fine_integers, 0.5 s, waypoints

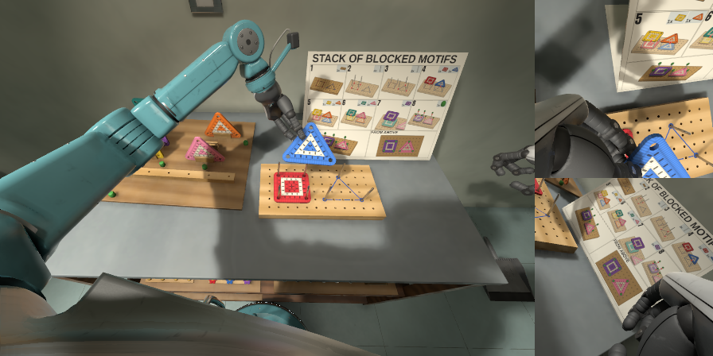R 556 -452 121, 8 9 -99, 71 69 12, 9, tips 18 30 107, 18 64 107, 7 43 74. L 532 30 176, -48 -76 -43, -46 -19 86, 0, tips 14 -40 124, 24 -54 126, 6 -55 125. Base. Head 14 55. Camera 158 17 522, 56 14 -82, 24 -97 0
55607,-45181,12147,12031,28506,1780,939,1771,2954,10655,1766,6444,10745,659,4342,7390,53207,3021,17579,18368,-8403,-1748,0,1449,-3963,12407,2367,-5372,12577,589,-5455,12461,0,0,0,2443,9603

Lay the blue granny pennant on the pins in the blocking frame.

55612,-45162,12147,12030,28507,1798,949,1763,2947,10655,1766,6438,10736,658,4374,7348,51749,-7207,15483,17281,-5768,-4246,15,1605,-5856,11618,2161,-4367,12159,540,-4644,12037,-4,20,0,2427,9601
